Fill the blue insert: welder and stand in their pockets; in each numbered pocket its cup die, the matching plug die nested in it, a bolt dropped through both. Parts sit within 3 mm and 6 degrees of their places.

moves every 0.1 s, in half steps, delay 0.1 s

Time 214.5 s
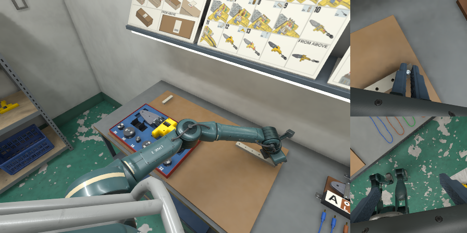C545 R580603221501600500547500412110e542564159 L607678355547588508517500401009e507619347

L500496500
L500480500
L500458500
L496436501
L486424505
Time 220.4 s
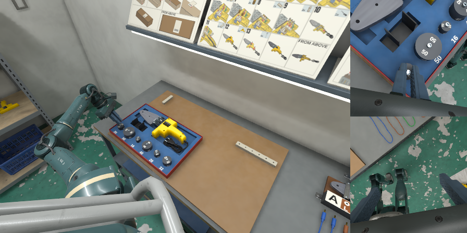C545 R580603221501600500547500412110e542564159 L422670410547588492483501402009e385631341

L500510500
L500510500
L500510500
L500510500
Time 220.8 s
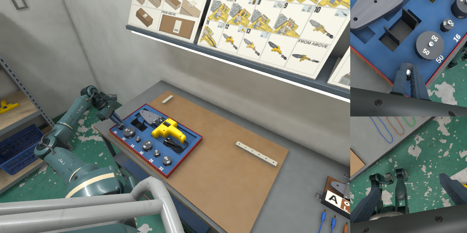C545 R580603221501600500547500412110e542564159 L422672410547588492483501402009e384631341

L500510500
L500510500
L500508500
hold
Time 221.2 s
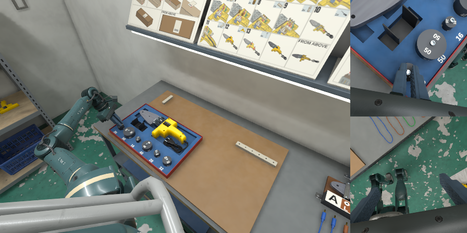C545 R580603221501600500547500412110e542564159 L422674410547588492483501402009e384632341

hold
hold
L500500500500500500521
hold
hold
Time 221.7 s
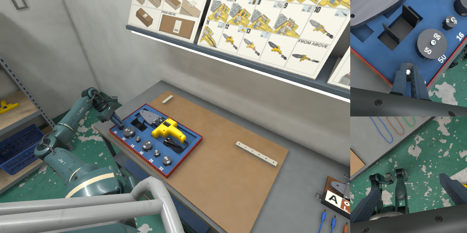C545 R580603221501600500547500412110e542564159 L422674410547588492483501402010e384632341

hold
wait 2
L500498500
L500496500
L500486500
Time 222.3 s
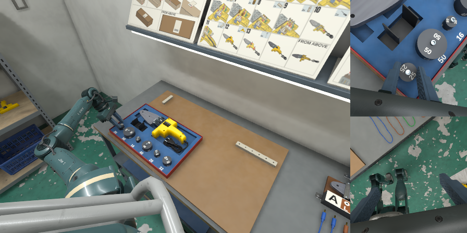C545 R580603221501600500547500412110e542564159 L422674410547588492483501402030e384632341

L500468500e502498503
L504448499e503496505
L509430499
L518422495e500468507
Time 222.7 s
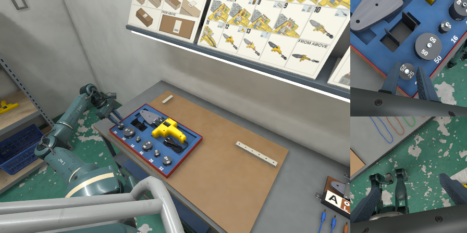C545 R580603221501600500547500412110e542564159 L422667410547588493483501402030e385631341

L532420493e501462509
L547426490e502456511
L560432486
L568438483
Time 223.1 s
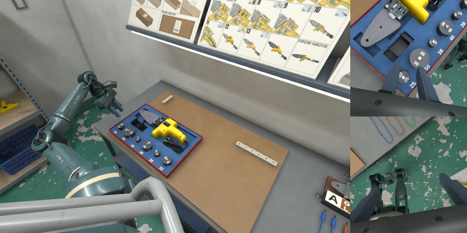C545 R580603221501600500547500412110e542564159 L428650409547588493483501402030e385623343

L571442483
L574444484
L573446482
L560454486
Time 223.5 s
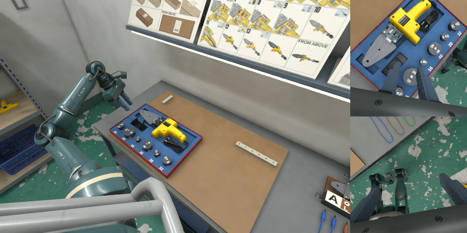C545 R580603221501600500547500412110e542565159 L444637405547588493483501402030e389620348

L544468490
L525482495
L511492498
hold
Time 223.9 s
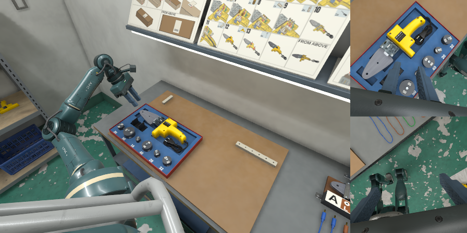C545 R580603221501600500547500412110e542565159 L454629403547588492483501402030e393618352

hold
hold
hold
hold
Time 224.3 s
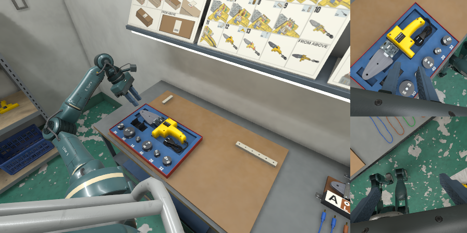C545 R580603221501600500547500412110e542565159 L454629403547588492483501402030e393618353

hold
hold
hold
hold
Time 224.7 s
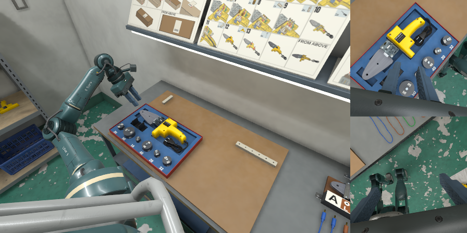C545 R580603221501600500547500412110e542565159 L454629403547588492483501402030e393618353

done
